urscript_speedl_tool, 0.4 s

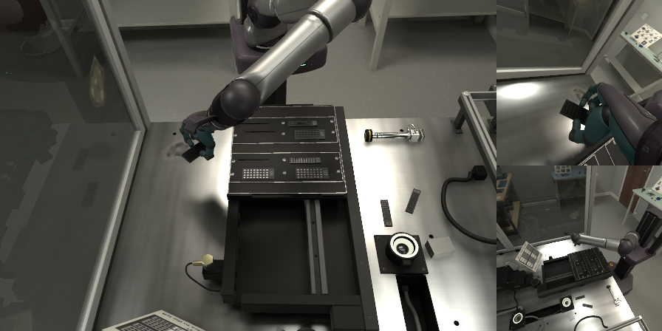R -168 744 653, -15 98 -14, -69 0 72, 17, tips 17 24 107, 18 67 108, 7 45 63, -10 42 56, -22 42 51. Base. Camera 1706, -4 78 63, 100 6 0

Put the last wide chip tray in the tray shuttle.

speedl(in_tool([-0.151, -0.040, -0.033, -0.18, 0.02, 0.88]), a=5)
rq_move(250)
set_thumb([0.000, 0.000, 0.000])
set_index([0.000, 0.000, 0.000])
set_middle([0.000, 0.000, 0.000])
set_ring([0.000, 0.000, 0.000])
set_little([0.000, 0.000, 0.000])
set_base([0.000, 0.000, 0.000])
